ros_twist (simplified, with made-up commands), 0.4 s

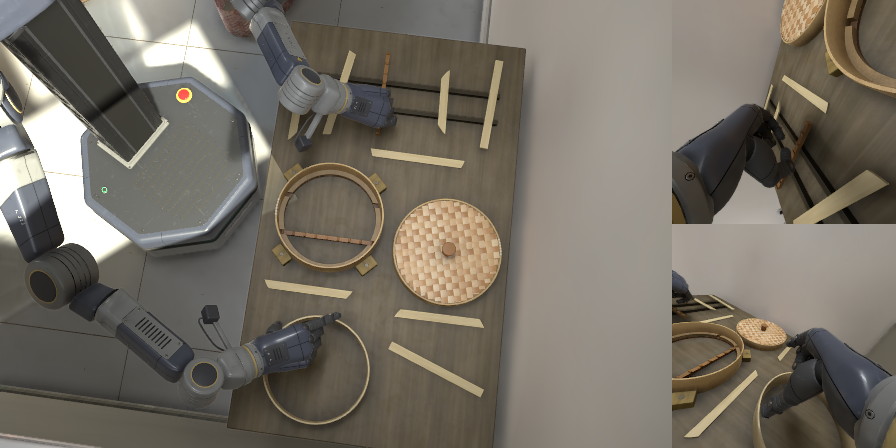R 687 -158 136, 0 51 -86, 68 64 37, 72, tips 15 -12 123, 16 105 124, 6 44 74, -10 40 67, -22 39 60. L 530 277 57, -10 49 -87, -97 -23 -2, 5, tips 17 -32 107, 18 -62 108, 7 -43 74, -10 -40 66, -22 -39 60. Base. Camera 810 -209 1463, -14 17 -98, 80 60 -1

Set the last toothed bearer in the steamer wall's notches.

right_twist: {linear: {x: 0.000, y: 0.000, z: 0.000}, angular: {x: 0.00, y: 0.00, z: 0.00}}
right_gripper: {position: 0.072}
right_thumb: {thumb_x: 0.000, thumb_y: 0.000, thumb_z: 0.000}
right_index: {index_x: 0.000, index_y: 0.000, index_z: 0.000}
right_middle: {middle_x: 0.000, middle_y: 0.000, middle_z: 0.000}
right_ring: {ring_x: 0.000, ring_y: 0.000, ring_z: 0.000}
right_little: {little_x: 0.000, little_y: 0.000, little_z: 0.000}
left_twist: {linear: {x: -0.038, y: 0.117, z: -0.027}, angular: {x: -0.01, y: 0.02, z: 0.54}}
left_gripper: {position: 0.006}
left_thumb: {thumb_x: 0.000, thumb_y: 0.000, thumb_z: 0.000}
left_index: {index_x: 0.000, index_y: 0.000, index_z: 0.000}
left_middle: {middle_x: 0.000, middle_y: 0.000, middle_z: 0.000}
left_ring: {ring_x: 0.000, ring_y: 0.000, ring_z: 0.000}
left_little: {little_x: 0.000, little_y: 0.000, little_z: 0.000}
cmd_vel: {linear: {x: 0.000, y: 0.000}, angular: {z: 0.000}}
